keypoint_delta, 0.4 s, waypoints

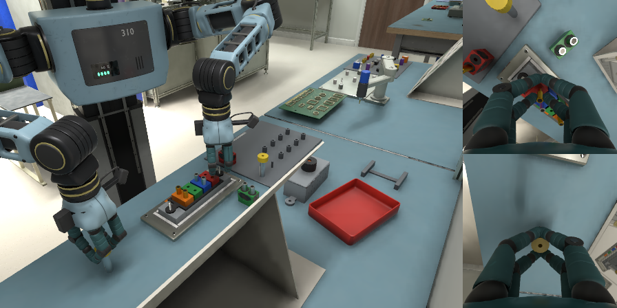R -244 449 397, 0 100 0, 89 0 -46, 0, tips 19 -3 130, 19 4 130, -19 4 130, -19 -2 129. L -38 428 621, 0 100 0, 12 0 -99, 0, tips 18 7 129, 19 -4 128, -19 -11 131, -19 12 130. Base. Camera 508, -1 53 85, 100 2 0

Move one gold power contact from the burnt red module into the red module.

R500500500t500505498i500491495m500494497r500506497 L500506500500500495499500504t500496498i500508496m500515493r500485493 B500500500
